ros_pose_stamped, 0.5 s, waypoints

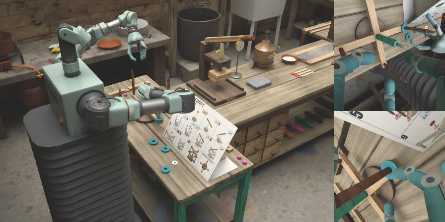R 473 79 904, 48 26 -84, -85 -8 -52, 95, tips 0 -87 145, 15 8 146, -54 31 146. L 531 391 1095, -6 -56 -83, 36 -78 51, 50, tips 0 33 147, 29 -16 146, -29 -17 146. Base. Camera -290 -1254 1959, 43 71 -56, 85 -52 -1
right_pose: {position: {x: 0.4735, y: 0.0793, z: 0.9037}, orientation: {x: -0.728, y: 0.623, z: -0.104, w: 0.268}}
right_gripper: {position: 0.0951}
right_thumb: {thumb_x: 0.0000, thumb_y: -0.0873, thumb_z: 0.1449}
right_index: {index_x: 0.0149, index_y: 0.0081, index_z: 0.1464}
right_middle: {middle_x: -0.0541, middle_y: 0.0311, middle_z: 0.1462}
left_pose: {position: {x: 0.5313, y: 0.3911, z: 1.0946}, orientation: {x: 0.941, y: 0.167, z: -0.080, w: 0.283}}
left_gripper: {position: 0.0504}
left_thumb: {thumb_x: 0.0000, thumb_y: 0.0333, thumb_z: 0.1466}
left_index: {index_x: 0.0286, index_y: -0.0164, index_z: 0.1463}
left_middle: {middle_x: -0.0289, middle_y: -0.0166, middle_z: 0.1464}
base: {forward: 0.0000, left: 0.0000, turn_left: 0.000}

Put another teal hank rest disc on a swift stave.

right_pose: {position: {x: 0.4292, y: 0.0057, z: 0.8895}, orientation: {x: -0.799, y: 0.532, z: -0.054, w: 0.274}}
right_thumb: {thumb_x: 0.0000, thumb_y: -0.0875, thumb_z: 0.1449}
right_index: {index_x: 0.0150, index_y: 0.0082, index_z: 0.1463}
right_middle: {middle_x: -0.0538, middle_y: 0.0310, middle_z: 0.1462}
left_pose: {position: {x: 0.5312, y: 0.3905, z: 1.0948}, orientation: {x: 0.941, y: 0.167, z: -0.080, w: 0.282}}
left_gripper: {position: 0.0509}
left_thumb: {thumb_x: 0.0000, thumb_y: 0.0337, thumb_z: 0.1467}
left_index: {index_x: 0.0295, index_y: -0.0167, index_z: 0.1464}
left_middle: {middle_x: -0.0297, middle_y: -0.0173, middle_z: 0.1472}
base: {forward: 0.0002, left: 0.0005, turn_left: 0.000}
